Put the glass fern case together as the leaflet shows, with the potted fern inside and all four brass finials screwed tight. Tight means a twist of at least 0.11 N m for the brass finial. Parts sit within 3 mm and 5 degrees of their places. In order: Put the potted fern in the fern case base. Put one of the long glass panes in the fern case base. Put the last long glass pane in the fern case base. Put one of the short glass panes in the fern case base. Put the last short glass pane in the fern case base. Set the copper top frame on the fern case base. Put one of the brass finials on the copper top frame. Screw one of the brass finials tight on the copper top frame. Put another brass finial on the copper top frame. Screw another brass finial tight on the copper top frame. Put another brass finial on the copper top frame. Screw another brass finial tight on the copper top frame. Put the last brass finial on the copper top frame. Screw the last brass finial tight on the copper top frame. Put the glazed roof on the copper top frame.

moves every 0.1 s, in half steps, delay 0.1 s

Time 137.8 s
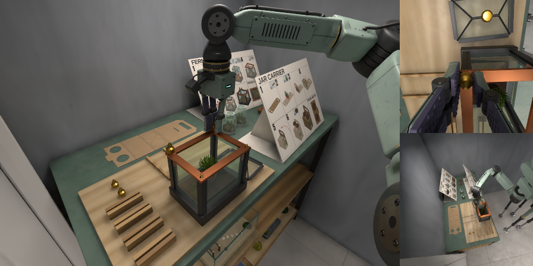C532 R506566365500600500555500417017e594519356

R498504500500564500500
R498504500500558500500
R500504500500542502500
hold
hold
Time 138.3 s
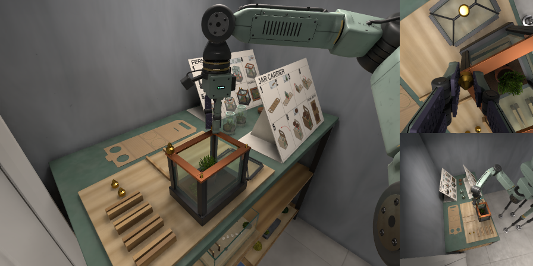C532 R506566365500600500520500402017e595515355

hold
R500504498500504500513
hold
hold
hold
hold
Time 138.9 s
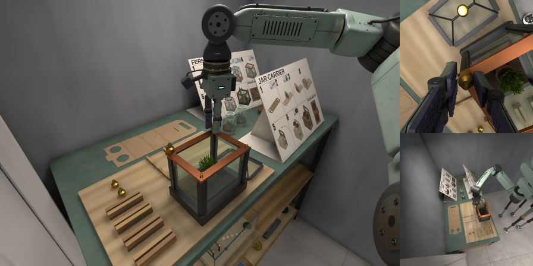C532 R506566365500600500519500402029e595515354

hold
hold
hold
R498488500
R496470499500500500500
R487446494500490500500
